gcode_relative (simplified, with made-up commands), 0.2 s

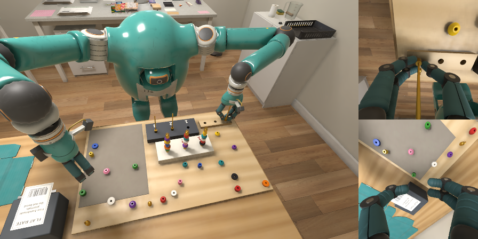R 560 -282 173, 0 0 -100, 79 61 0, 34, tips 0 -26 129, 12 25 131, -12 25 131. L 358 277 40, 0 1 -100, -4 -100 -1, 6, tips 0 14 145, 12 -11 147, -12 -6 147. Base. Camera 840 -95 622, -65 20 -74, 24 97 5

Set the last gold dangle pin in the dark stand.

T2 G91 G1 X0.0 Y0.0 Z0.0 A0.0 B0.0 C0.0 S0.6
T2 M100 (thumb) 0.0 -3.8 -0.6
T2 M100 (index) 0.0 2.1 -0.6
T2 M100 (middle) 0.0 -2.7 -0.9
